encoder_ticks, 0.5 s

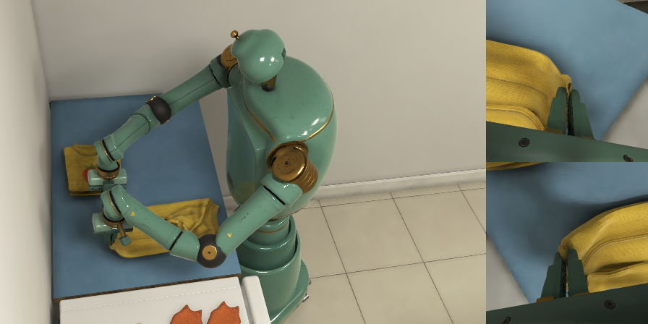R joints 62 6 -53 76 85 -119 4, 555 -19 93, 13 14 -98, -99 6 -13, 5. L joints 62 20 -52 82 91 -116 -9, 566 117 89, 13 -13 -98, 99 -3 13, 4. Torso joints 320. Base. Camera 666 1210 1620, -28 -62 -73, -94 31 10
2755,2119,1450,2918,3012,700,2092,5,2749,2276,1460,2978,3081,726,1949,4,320,0,0,2048

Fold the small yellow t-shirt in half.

2751,2187,1396,3174,3097,580,2329,0,2734,2382,1436,3249,3139,670,2141,1,320,0,0,2048
